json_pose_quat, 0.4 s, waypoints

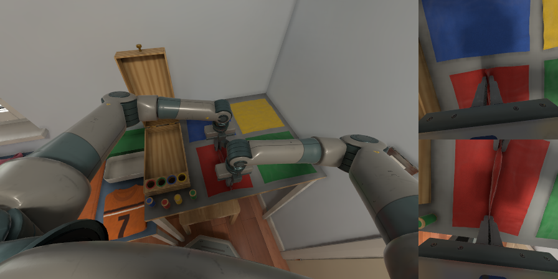R 415 -26 14, 5 2 -100, 39 -92 0, 2. L 591 49 14, 5 2 -100, 39 -92 0, 8. Base. Head 10 52. Camera 130 13 675, 60 11 -79, 17 -98 0
{"right": {"position": [0.415, -0.026, 0.014], "rotation": [0.004, -0.979, -0.201, -0.025], "gripper": 0.002}, "left": {"position": [0.591, 0.049, 0.014], "rotation": [0.005, -0.980, -0.198, -0.027], "gripper": 0.008}, "base": [0.000, 0.000, 0.000], "head": [0.174, 0.907]}

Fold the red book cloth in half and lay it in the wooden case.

{"right": {"position": [0.415, -0.025, 0.025], "rotation": [0.004, -0.979, -0.201, -0.026]}, "left": {"position": [0.592, 0.050, 0.025]}, "head": [0.172, 0.907]}
